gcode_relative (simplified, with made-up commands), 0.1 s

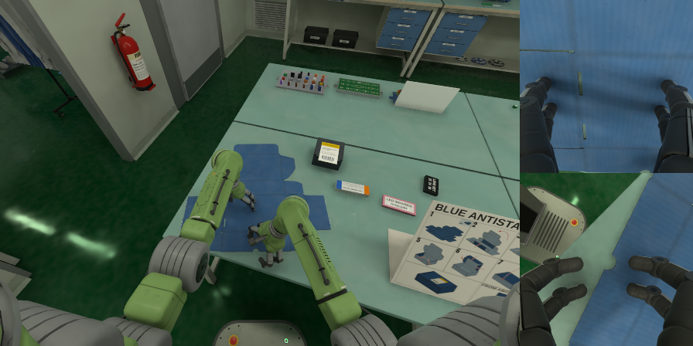R 375 1 842, -7 35 -93, 87 47 11, 48, tips 18 -32 131, 18 32 131, -18 32 131, -18 -32 131. L 549 99 844, 1 0 -100, 1 -100 0, 126, tips 19 74 147, 18 -74 146, -18 -74 146, -18 74 146. Base. Head 0 52. Camera 104 0 1606, 62 0 -78, 0 -100 0

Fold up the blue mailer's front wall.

T1 G91 G1 X1.1 Y0.6 Z-0.4 A0.0 B0.0 C0.0 S47.5
T2 G91 G1 X0.0 Y0.0 Z0.0 A0.0 B0.0 C0.0 S116.9
